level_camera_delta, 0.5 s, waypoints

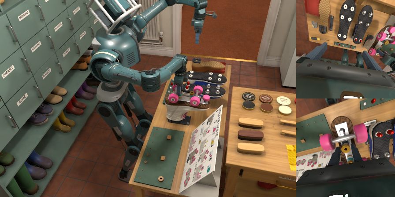R 117 1016 1209, -1 100 0, 32 0 95, 33. L 252 822 1474, 0 100 0, -27 0 -96, 110. Base. Camera 1257, -4 66 75, 100 7 0

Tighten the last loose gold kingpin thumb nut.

R500500500501401500488 L500500500
